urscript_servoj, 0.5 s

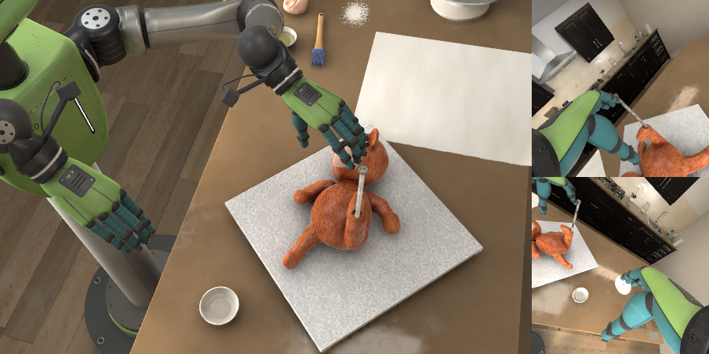R joints 137 43 -92 111 99 -89 64, 443 -127 422, 0 0 -100, 100 8 0, 96, tips 15 -12 123, 21 106 124, 4 106 125, -13 107 122, -28 104 102. L joints 84 44 -53 102 53 -80 39, 638 195 342, 34 -5 -94, -93 15 -34, 96, tips 15 12 123, 21 -106 124, 4 -106 125, -12 -107 122, -28 -104 102. Camera 916 -314 1183, -35 41 -84, 83 55 -8
servoj([2.3825, 0.7539, -1.6046, 1.9410, 1.7326, -1.5548, 1.1223]) # right
rq_move(0) # right
set_thumb([0.015, -0.012, 0.123]) # right
set_index([0.021, 0.106, 0.124]) # right
set_middle([0.004, 0.106, 0.125]) # right
set_ring([-0.013, 0.107, 0.122]) # right
set_little([-0.028, 0.104, 0.102]) # right
servoj([1.4637, 0.7704, -0.9297, 1.7846, 0.9233, -1.3943, 0.6884]) # left
rq_move(0) # left
set_thumb([0.015, 0.012, 0.123]) # left
set_index([0.021, -0.106, 0.124]) # left
set_middle([0.004, -0.106, 0.125]) # left
set_ring([-0.012, -0.107, 0.122]) # left
set_little([-0.028, -0.104, 0.102]) # left

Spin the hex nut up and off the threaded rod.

servoj([1.4566, 0.7889, -0.9150, 1.7204, 0.9495, -1.3525, 0.6146]) # left
set_ring([-0.013, -0.107, 0.122]) # left
